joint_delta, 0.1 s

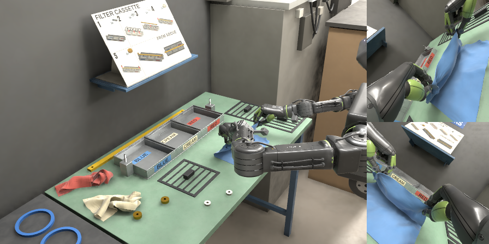R joints 26 57 -45 129 -4 -49 71, 504 -185 80, 59 18 -79, 79 10 61, 0, tips 15 39 125, 22 49 125, 6 48 125, -10 43 56, -22 42 51. L joints 88 35 -103 102 42 -29 43, 554 9 74, 32 -17 -93, -58 74 -34, 0, tips 15 -46 121, 24 -56 125, 6 -54 124, -10 -43 56, -22 -42 51. Torso joints 364. Base. Camera -14 1237 915, 48 -74 -48, -85 -52 -5

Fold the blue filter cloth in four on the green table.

R439483516505376509530500t504531485i496485493m498487492r500499500l501499501 L430513555550325433552500t503482491i497512495m499510494r500500501l500500500
